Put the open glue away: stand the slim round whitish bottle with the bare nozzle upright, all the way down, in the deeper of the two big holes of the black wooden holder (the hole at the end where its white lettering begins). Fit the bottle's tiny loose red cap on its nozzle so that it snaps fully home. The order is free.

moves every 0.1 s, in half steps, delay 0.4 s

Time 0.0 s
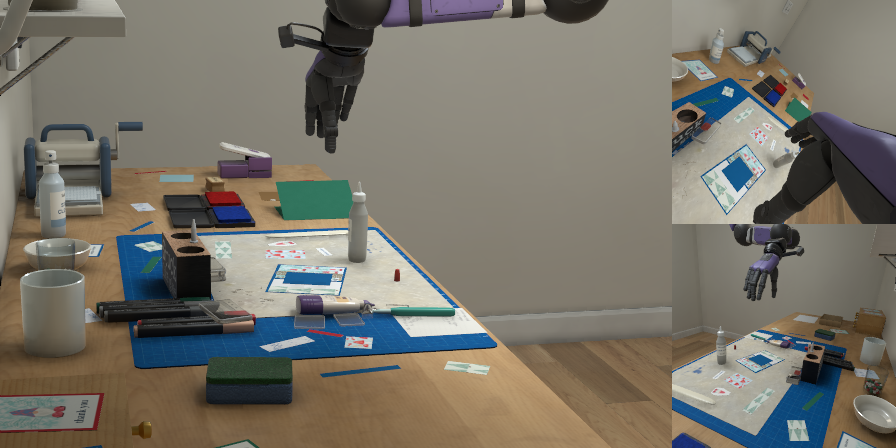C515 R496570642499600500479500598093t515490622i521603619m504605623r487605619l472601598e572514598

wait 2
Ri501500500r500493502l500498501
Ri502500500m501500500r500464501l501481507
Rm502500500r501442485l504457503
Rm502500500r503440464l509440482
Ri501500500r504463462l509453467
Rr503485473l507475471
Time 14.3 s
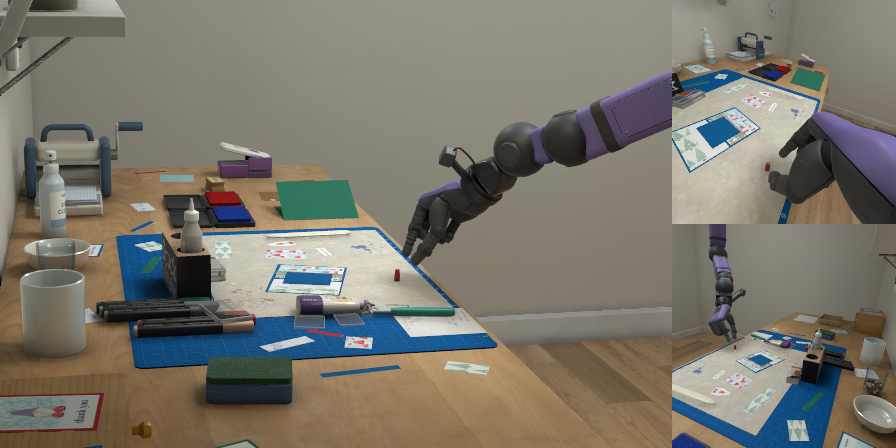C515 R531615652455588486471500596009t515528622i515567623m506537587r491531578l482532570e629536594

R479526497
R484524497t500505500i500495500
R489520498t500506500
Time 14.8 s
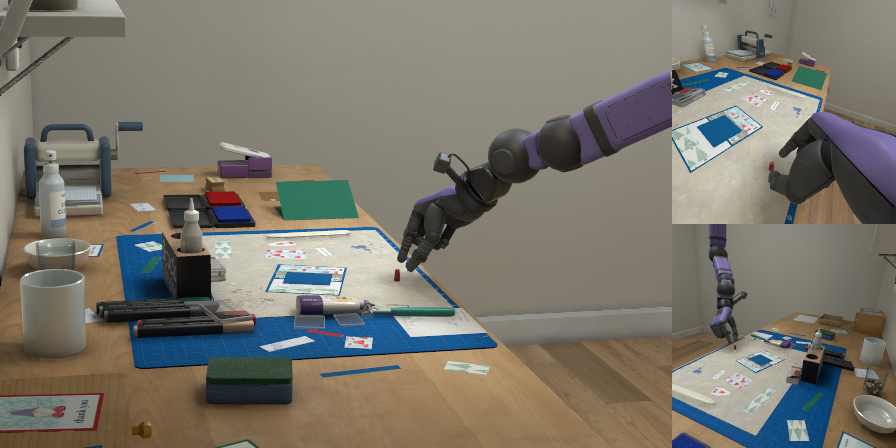C515 R528618651455588487472500596009t515528622i515567623m506537587r491531578l482532570e627536596

Rt500504500
Ri499503501
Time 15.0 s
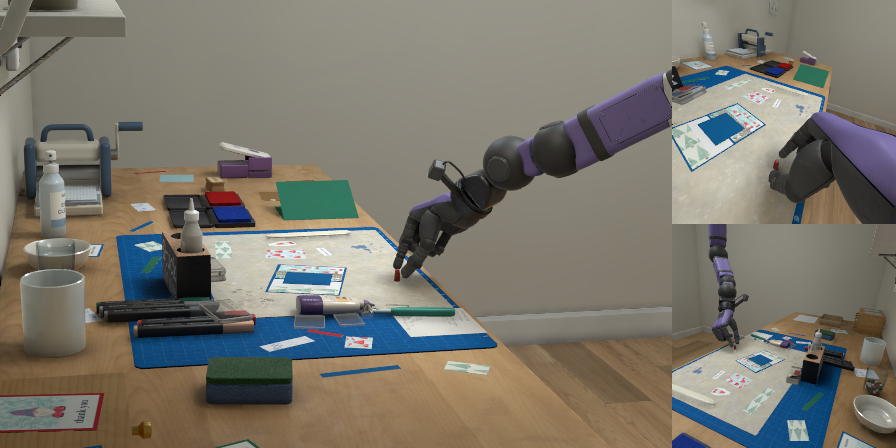C515 R527620651455588487472500596005t515530622i515564622m506537587r491531578l482532570e625536597

Rt500504500
Rt500499500
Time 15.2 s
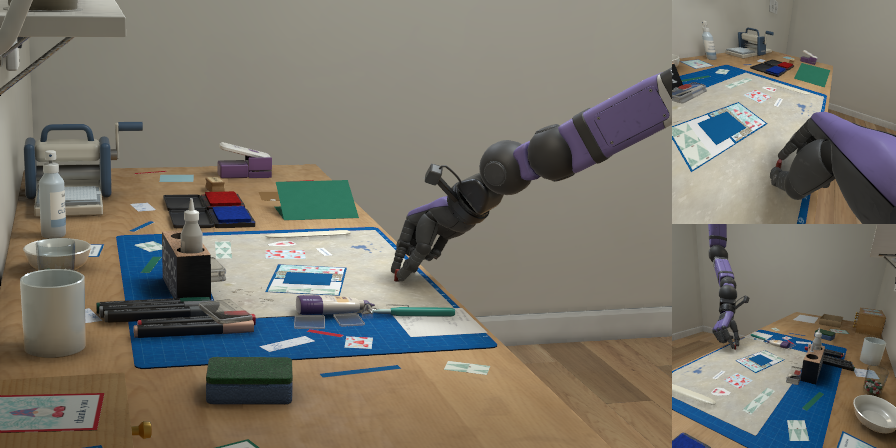C515 R526622651455588487472500596000t515534622i516561622m506537587r491531578l482532570e624537598

Ri501496500
hold
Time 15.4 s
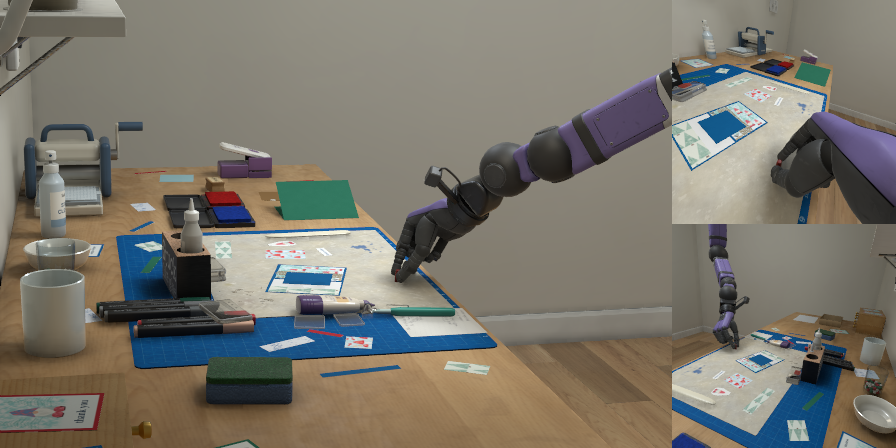C515 R526622651455588487472500596000t515536622i516559622m506537587r491531578l482532570e623537598

Ri501495499
Ri501495499
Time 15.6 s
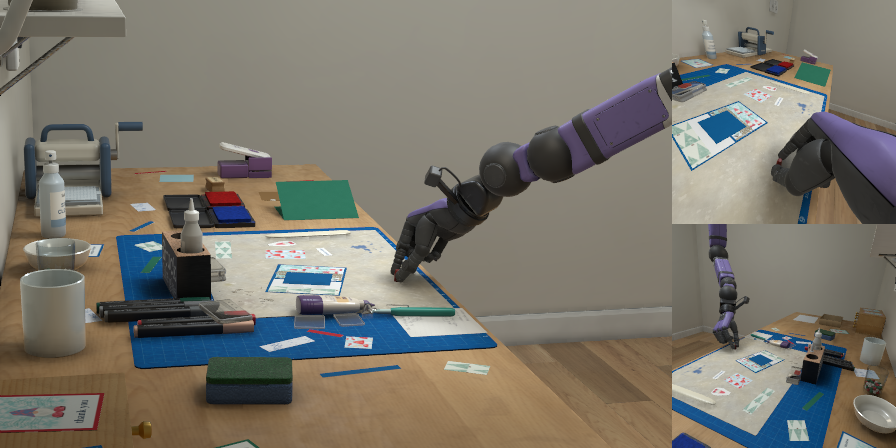C515 R526622651455588487472500596000t515538622i516563622m506537587r491531578l482532570e623537598

Ri500496499
Rt501509497i501495499m500500499r500500499
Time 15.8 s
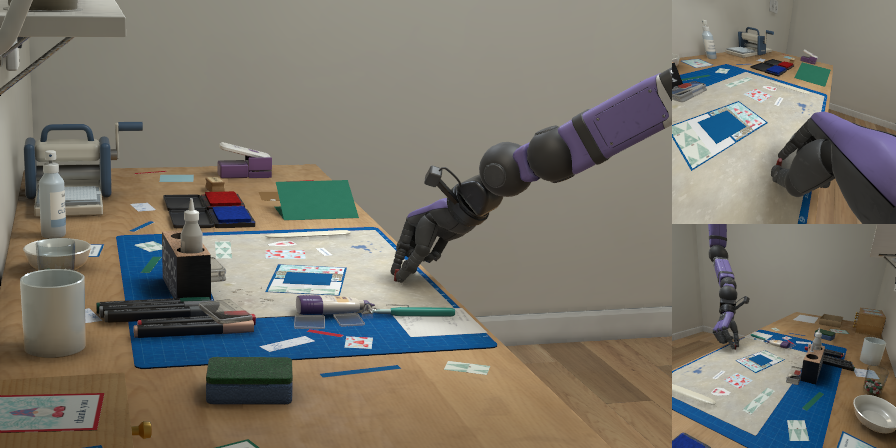C515 R526622651455588487472500596000t515536622i516561622m506537587r491531578l482532570e623537598

Rt503526488i503479492m500498496r500499497l501500498
Rt506539476i507466481r500499496l502499496
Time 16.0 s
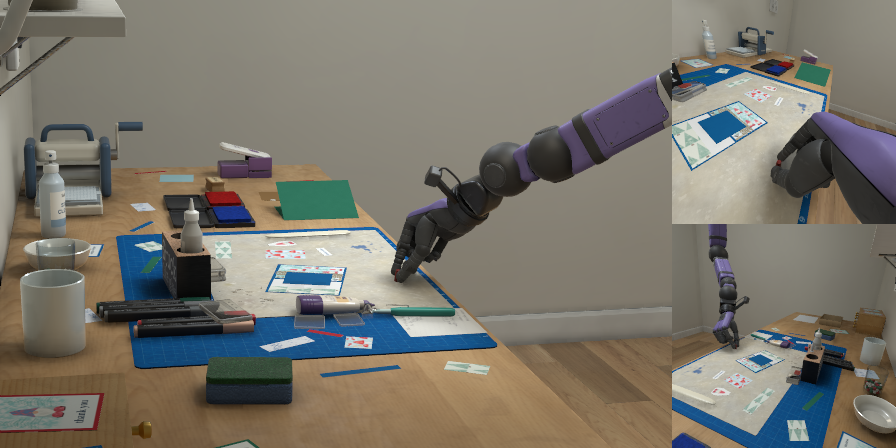C515 R526622651455588487472500596000t515535622i517558622m506537587r491531578l482532570e623537598

Rt507541473i507461476m500498496r500499496
Rt509542473i507460474m500498496r500499496l502499496
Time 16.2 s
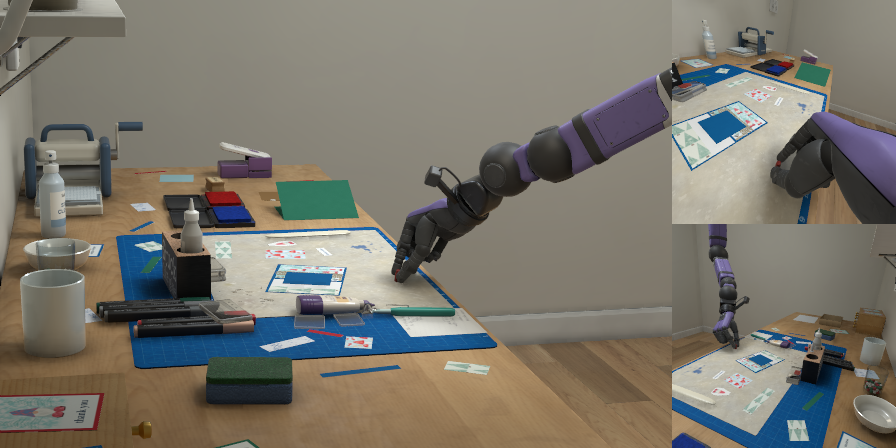C515 R526622651455588487472500596000t515535622i517557621m506537587r491531578l482532570e623537598

Rm500498496r500499496l502500496
Rt513542473m500499496r500499496l501499496
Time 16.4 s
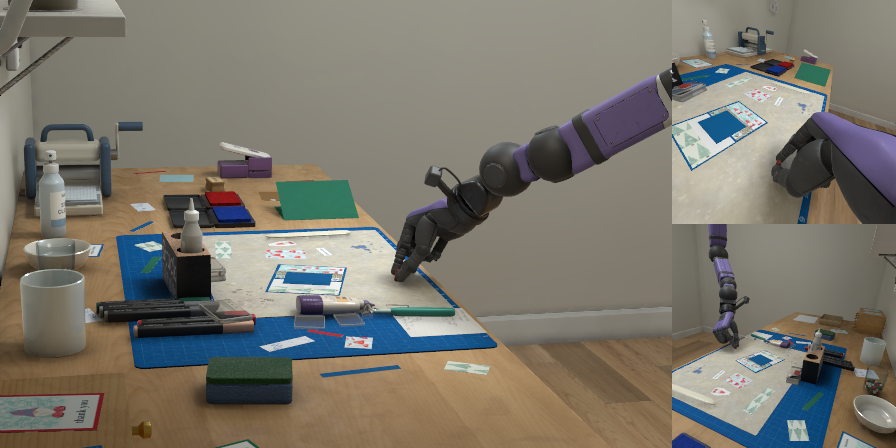C515 R526622651455588487472500596000t515537622i518555621m506536585r491530577l482532569e623537598

R500494500t514542472i508462475m501499496r500499496l501499496
R499474499m501499496r500499496l500500497
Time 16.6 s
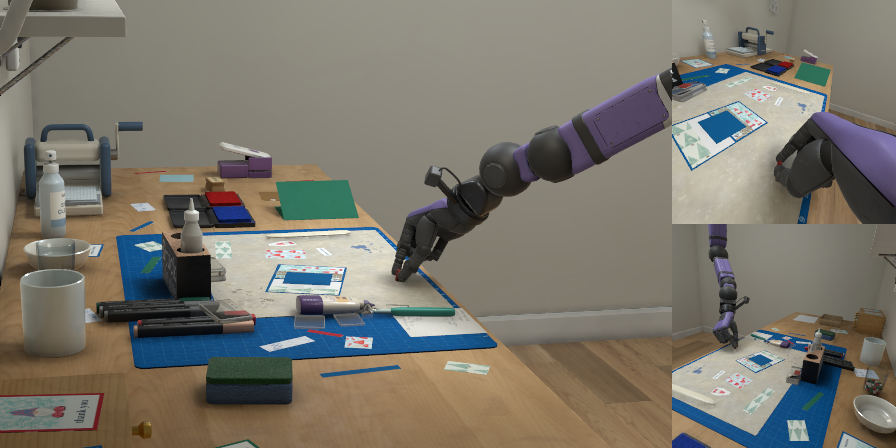C515 R526622651455588487472500596000t511539621i518555621m506535583r492530575l483531566e623537598

R489450498t515542471m501499496r500499496
R474430493499496499500m500499496r500499496l500501498
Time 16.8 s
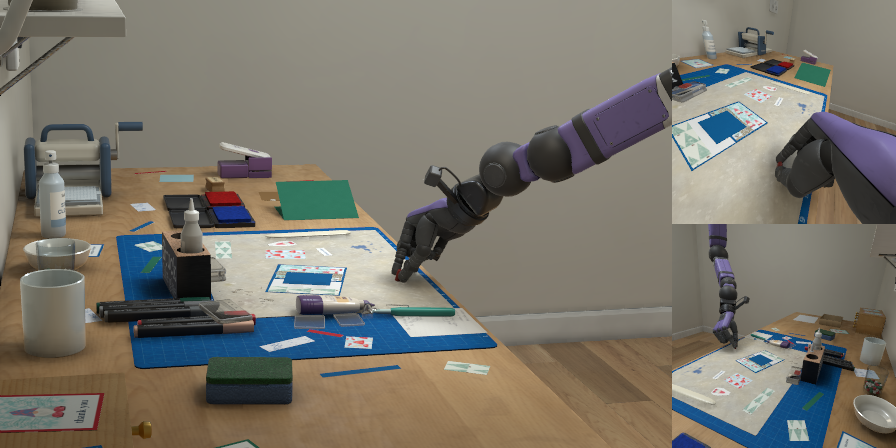C515 R526622651455588487472500596000t510538621i518554621m506535582r492529573l484531563e623537598

R454420488496492499500
R434422484494488497500t518542471i508464476m500499496r500500497l500501498
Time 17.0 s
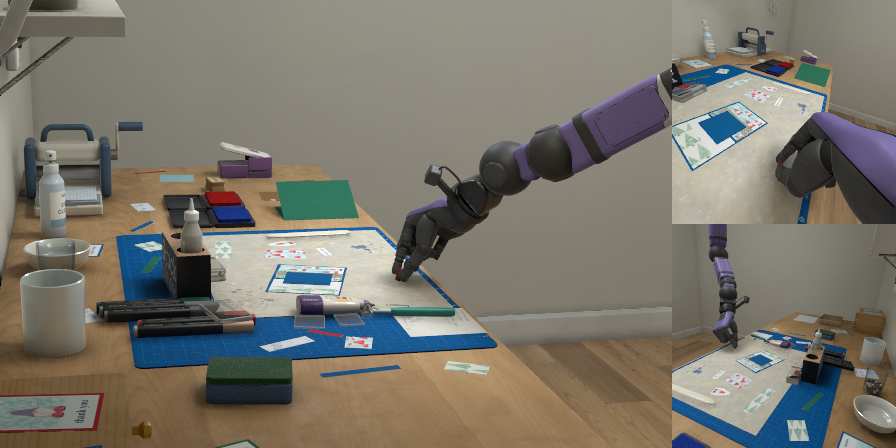C515 R526621651455588487472500596000t509539621i518554620m506535580r492529571l484530561e623537598

R417432479493486496500
R407440475493486496500t521542470i508465477m500499496r500501498
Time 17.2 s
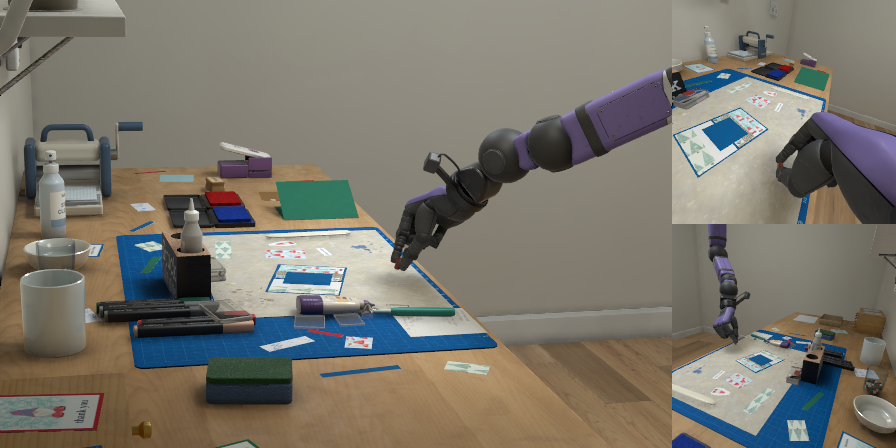C515 R525615650455588487472500596000t508539621i518553620m507535578r492528569l484530559e625536597

R405444474491486498500
R405448474491484498500t523542470i507467478m500499497r500501498
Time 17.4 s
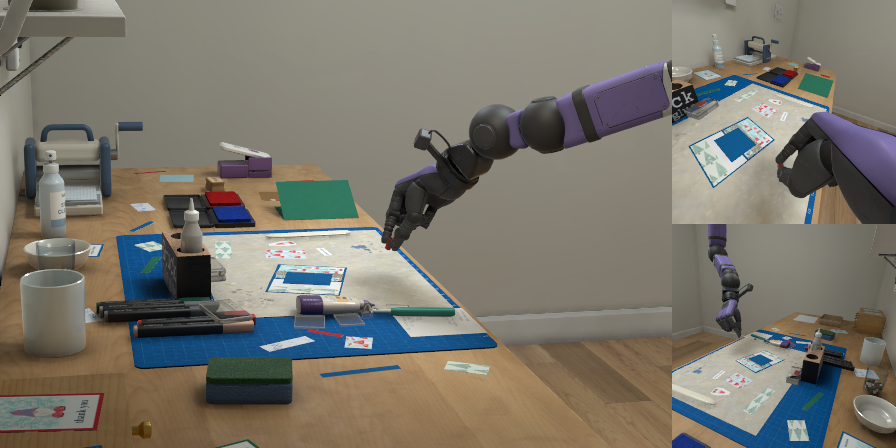C515 R520607649456588484469502595000t506540620i518552620m507535577r492528567l483531558e625536597

R402454474491484495500
R398460473491484495500t524542470m500499497r500500498
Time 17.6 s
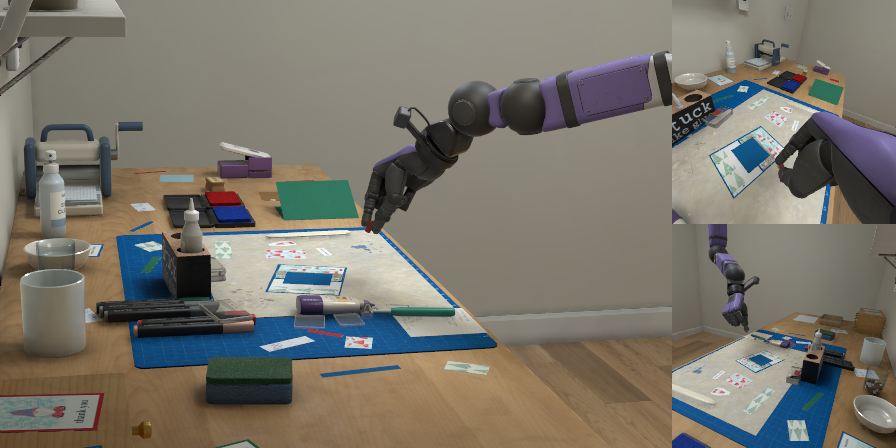C515 R512601646458589480464505593000t505540620i518551620m507534575r492528566l483531557e621537599

R397466471493484496500
R397472471493486496500
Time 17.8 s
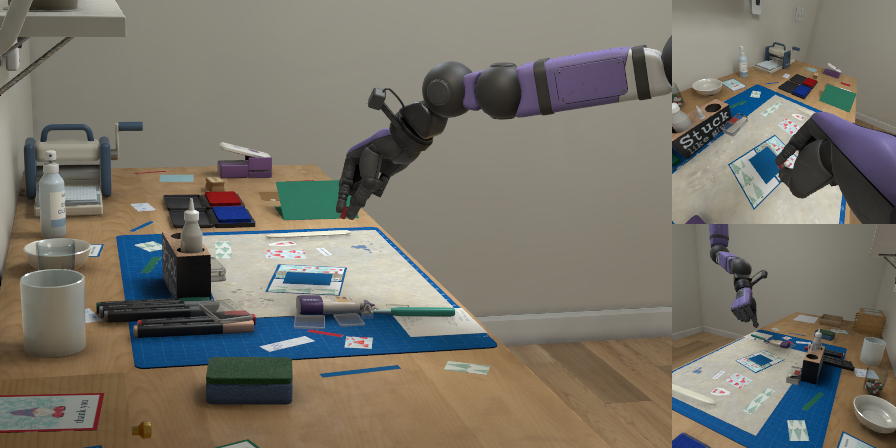C515 R502595643460588475460508591000t505540620i518551620m507534573r492528565l483531557e615537601

R397480471493486496500
R399486471494488497500
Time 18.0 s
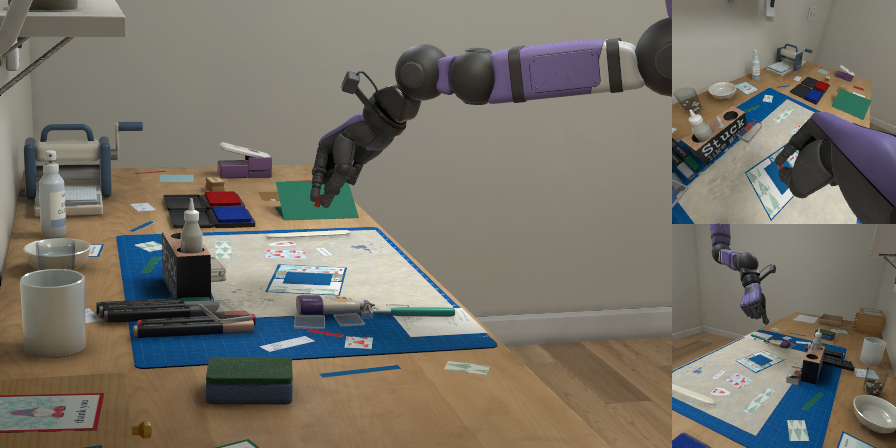C515 R493591640463588470455511589000t505540620i518551620m507533571r492529565l483531556e607536603

R412494475494490497500
R427498477494492497500
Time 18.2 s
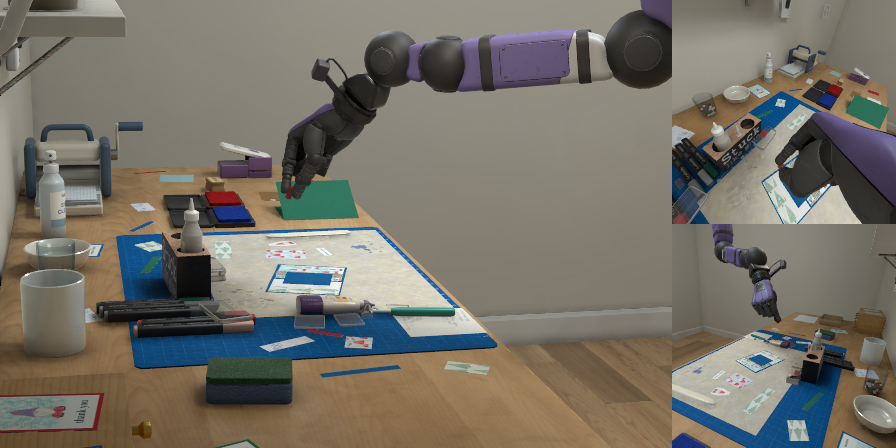C515 R482587637466588466450514586000t505540620i518551620m507533570r492529564l483531556e598534606

R443498486496494499500
R461500489497494500500
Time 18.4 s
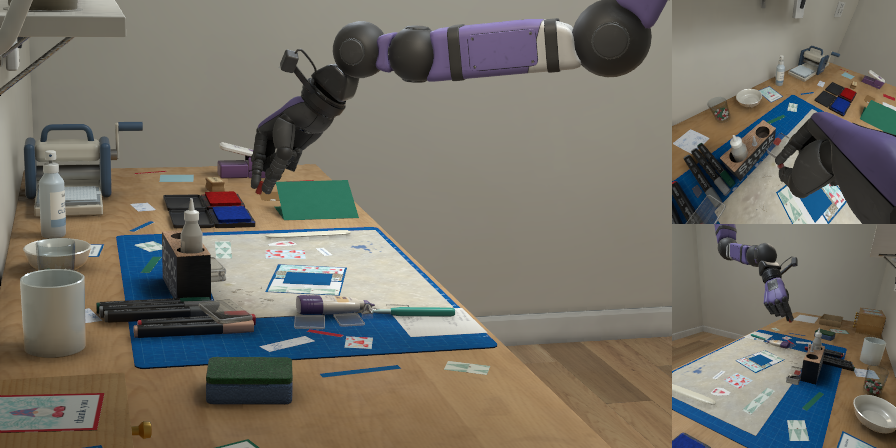C515 R472585634469587463447516583000t505540620i518551620m507533570r492528564l483531556e588531608

R477502493
hold
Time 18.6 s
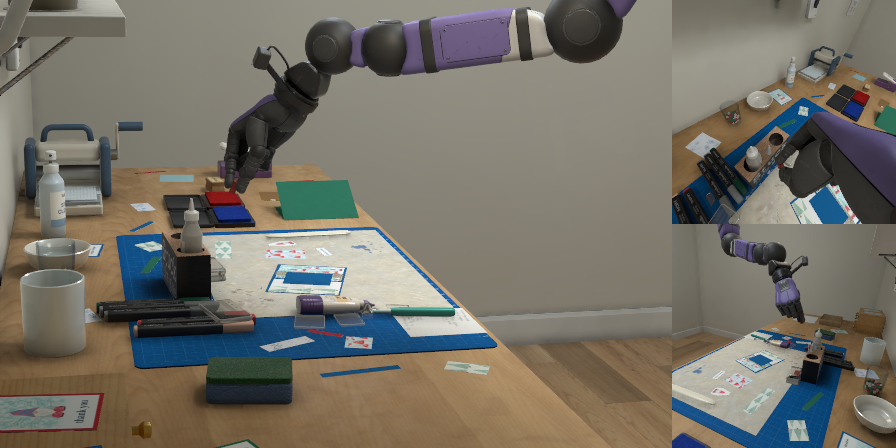C515 R464585631471587460444519581000t505540620i518551620m507533570r492528564l483531556e579527610

hold
hold
